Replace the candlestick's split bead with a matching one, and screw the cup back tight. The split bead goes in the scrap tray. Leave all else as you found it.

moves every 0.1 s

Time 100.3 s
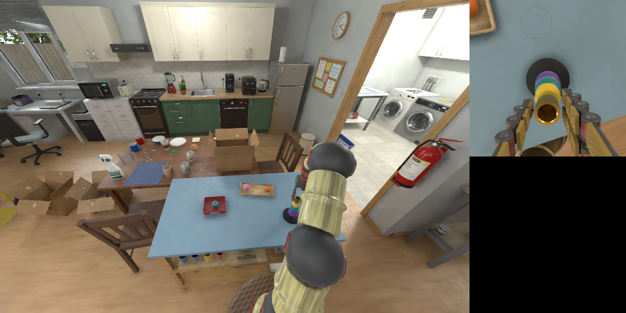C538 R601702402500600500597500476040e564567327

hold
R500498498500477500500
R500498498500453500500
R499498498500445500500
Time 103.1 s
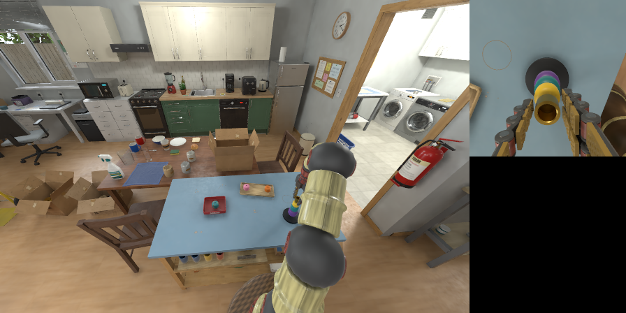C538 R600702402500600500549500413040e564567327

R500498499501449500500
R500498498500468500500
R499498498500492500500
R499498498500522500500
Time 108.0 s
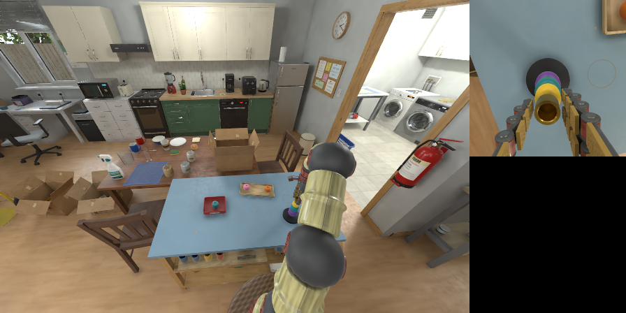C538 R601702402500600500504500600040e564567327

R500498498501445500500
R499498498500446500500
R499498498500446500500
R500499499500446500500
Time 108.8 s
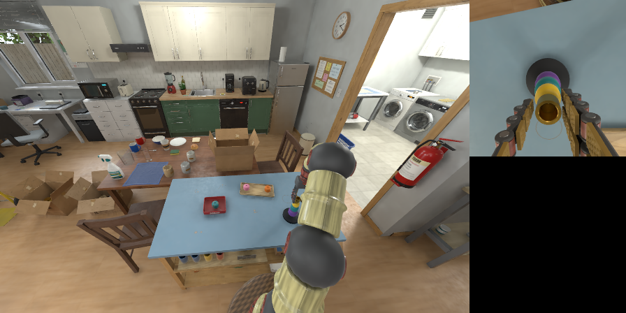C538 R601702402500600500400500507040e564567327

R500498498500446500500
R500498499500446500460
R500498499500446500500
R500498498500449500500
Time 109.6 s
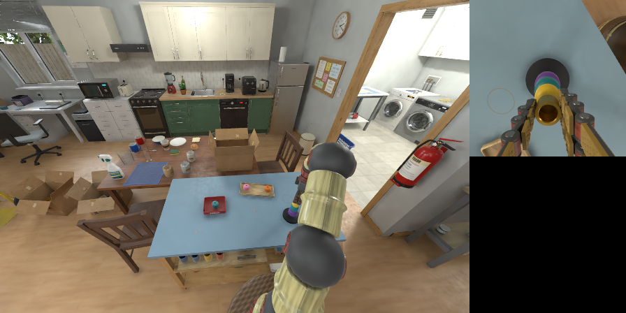C538 R600702402500600500446500416031e564567327

R499498498500551500500
R499498499500552500500
R500498499500552500500
R500498499500552500500
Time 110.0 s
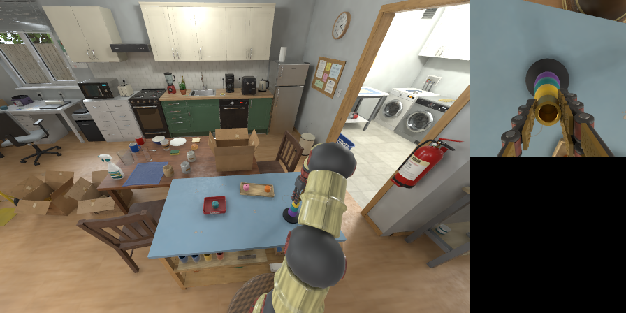C538 R600702402500600500405500468030e564567327

R500498499500552500500
R500498499500552500500
R500498499500552500500
R500498499499552500500
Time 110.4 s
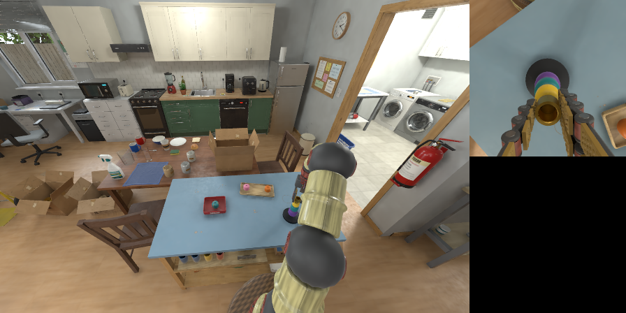C538 R601702402500600500415500552030e565567327

R500498499499552500500
R500498499499552500500
R500498499499552499500
R500498499499552499500
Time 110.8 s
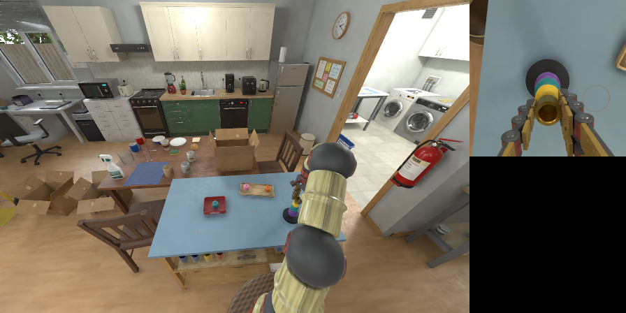C538 R600702402500600500477500597030e565567327

R501498499499552499500
R501498499499552500500
R501498498499552500500
R501498498499551500500
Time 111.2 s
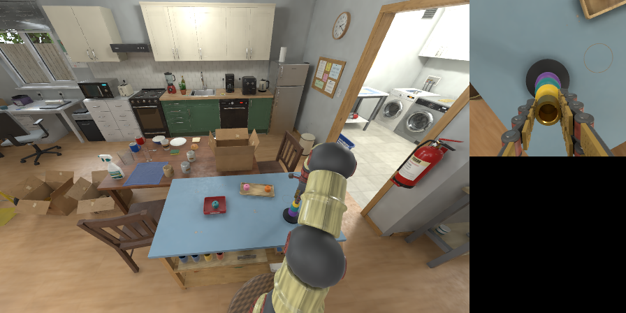C538 R601702402500600501552499585030e565567327

R500498498499545500500
R500498498499538500500
R501498498499535500500
R501498498499532500500
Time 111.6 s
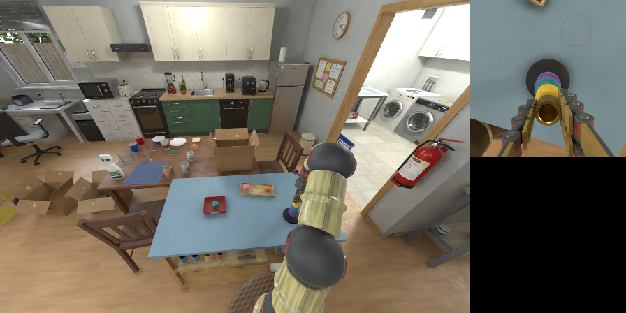C538 R601702402500600501592499539030e565567327

R501498498499520500500
R500498498499508501500
hold
hold
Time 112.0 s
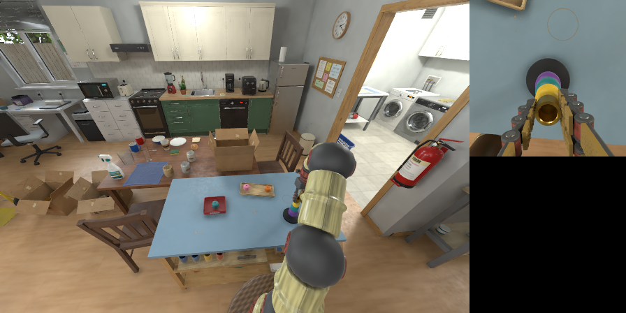C538 R601702402500600500597500522030e565567327

R500498497500510500500
R500498497500518500500
R499498497500514500500
R499498498
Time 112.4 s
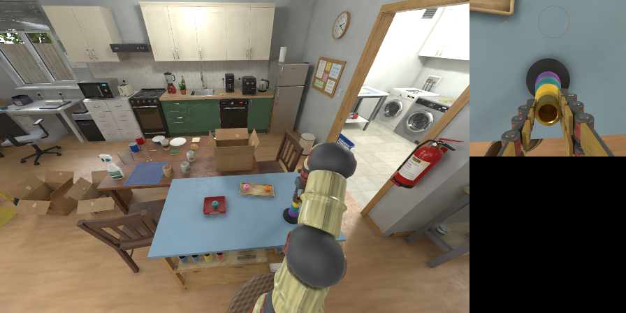C538 R601702402500600500600500506030e564567327

hold
hold
R499498499500500500518
hold
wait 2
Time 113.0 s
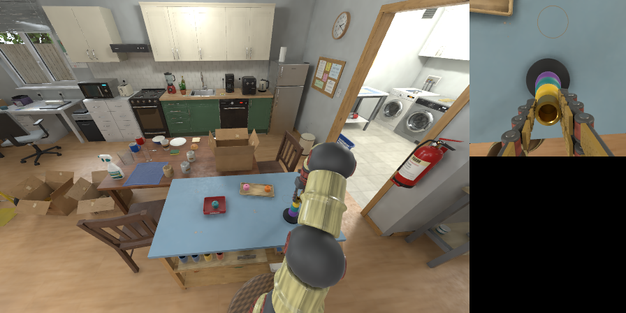C538 R600702402500600500600500505030e564567327

hold
hold
hold
hold
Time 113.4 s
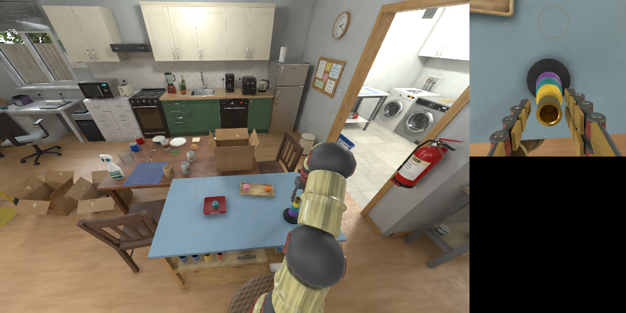C538 R601702402500600500600500505048e564567327

R500493498500500501540
R500482498500500500540
R500470498500500500540
R499460495500500500540
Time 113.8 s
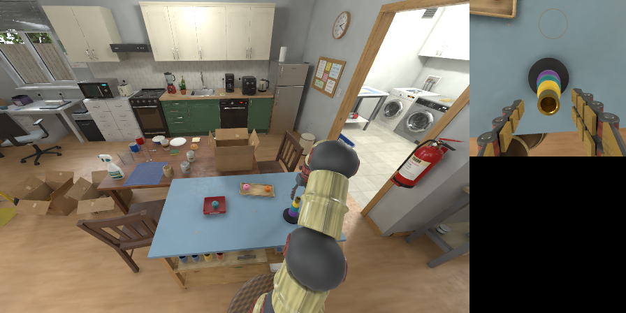C538 R600696401500600500600500505066e563564324

R500458489500500500540
R502461481500500500540
R502470478499500500540
R502479480499500500539
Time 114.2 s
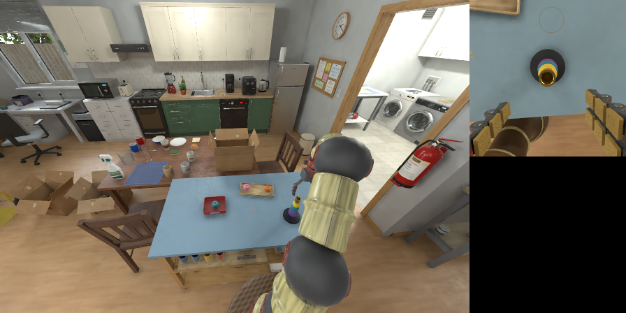C538 R601679395500600500600500505106e560556315

R501489486
R500495494
hold
hold
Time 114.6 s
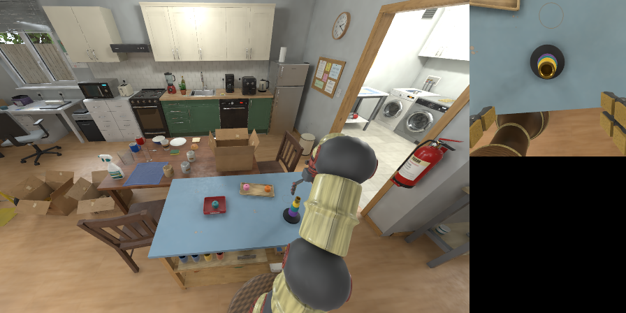C538 R601678392500600499600500505132e559554312

hold
hold
hold
R500498498
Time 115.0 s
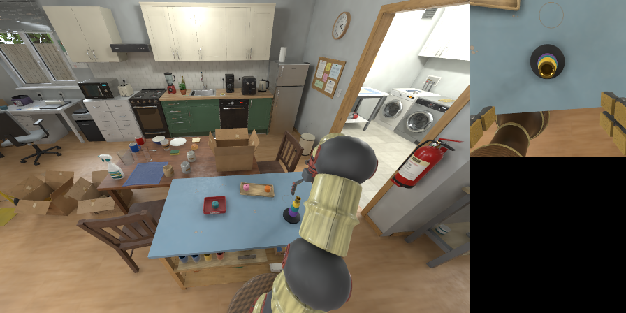C538 R601677392500600499600500505132e559554312

hold
hold
hold
hold
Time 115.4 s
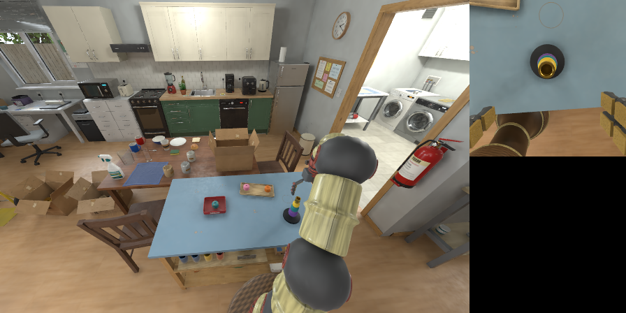C538 R602678392500600499600500505132e559554312

hold
hold
hold
hold
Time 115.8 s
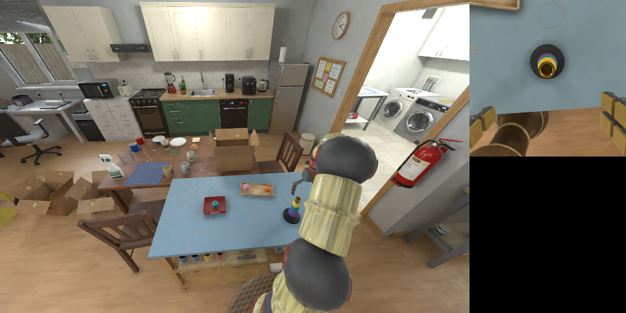C538 R602677392500600499600500505132e559554312

done
